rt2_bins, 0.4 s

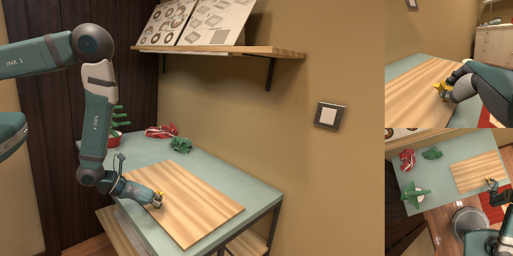R 545 -46 53, 60 43 -68, 59 -81 0, 9, tips 15 33 125, 21 57 126, 4 56 126. Base. Camera 413 -659 520, 35 88 -30, 93 -35 8

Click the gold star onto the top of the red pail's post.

0 128 129 134 128 128 128 255 131 152 115 127 113 120 129 120 124 128 128 128
